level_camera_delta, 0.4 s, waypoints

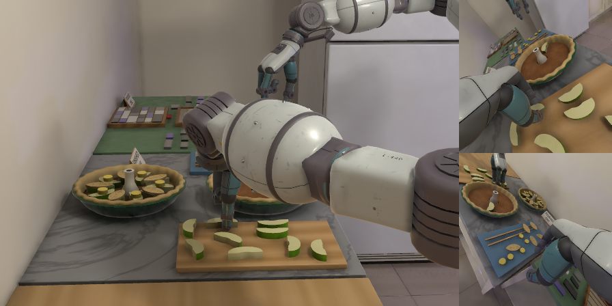R 130 369 1618, 0 100 0, -84 0 -54, 27, tips 21 25 153, 22 91 155, 9 55 93. L -6 479 1090, 0 100 0, 2 0 -100, 7, tips 22 -38 154, 24 -77 155, 9 -54 93. Camera 513, 0 30 95, 100 0 0

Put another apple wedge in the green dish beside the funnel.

R500500500500500500499t500500500i500500500m500500500 L500497500500500500493t500495498i500505498m500501495
